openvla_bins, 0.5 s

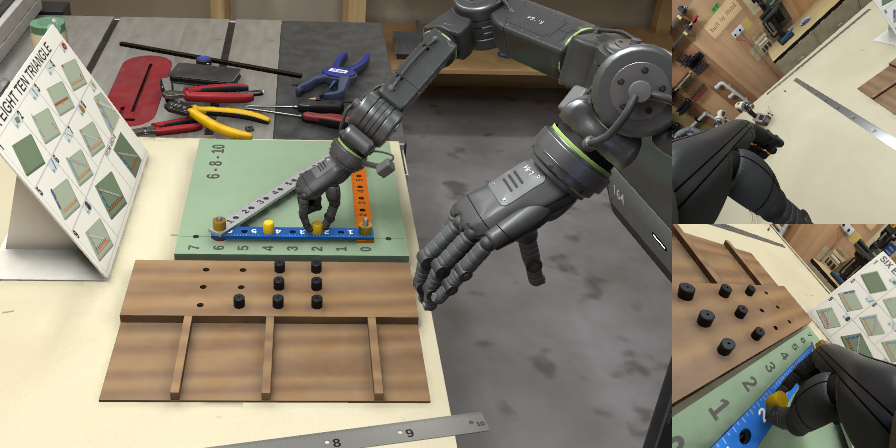R -31 2 1434, -3 84 54, -96 13 -26, 6, tips 13 26 105, 13 52 105, 6 38 53, -8 36 47, -18 35 42. L 123 48 737, -3 84 54, 98 -7 16, 81, tips 13 10 103, 18 -89 104, 3 -90 105, -11 -90 102, -24 -88 86. Base. Camera 829, 3 -84 -54

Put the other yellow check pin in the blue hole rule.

127 127 127 128 128 128 36 127 118 130 127 138 130 128 128 128 128 128 128 128 128 128 128 128 128 128 128 128 255 128 128 128 128 128 128 128 128 128 128 128 128 128 128 128 128 128 128
